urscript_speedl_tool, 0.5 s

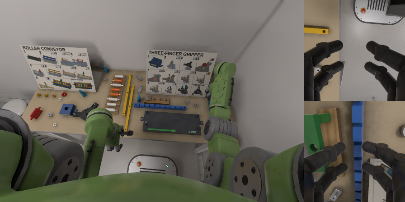R 397 732 422, 19 98 -2, -98 19 8, 23, tips 18 -20 146, 18 19 146, -18 19 146, -18 -19 146. L -165 650 134, 0 100 0, -2 0 -100, 33, tips 18 25 146, 18 -25 147, -18 -25 147, -18 25 147. Base. Camera 812, 0 88 47, 100 0 0

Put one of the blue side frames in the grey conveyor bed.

speedl(in_tool([0.007, 0.013, 0.083, 0.00, -0.02, -0.01]), a=5) # right
rq_move(208) # right
set_thumb([0.000, 0.000, 0.000]) # right
set_index([0.000, 0.000, 0.000]) # right
set_middle([0.000, 0.000, 0.000]) # right
set_ring([0.000, 0.000, 0.000]) # right
speedl(in_tool([0.000, 0.000, 0.000, 0.00, 0.00, 0.00]), a=5) # left
rq_move(188) # left
set_thumb([0.000, 0.000, 0.000]) # left
set_index([0.000, 0.000, 0.000]) # left
set_middle([0.000, 0.000, 0.000]) # left
set_ring([0.000, 0.000, 0.000]) # left
set_base([0.000, 0.000, 0.000])
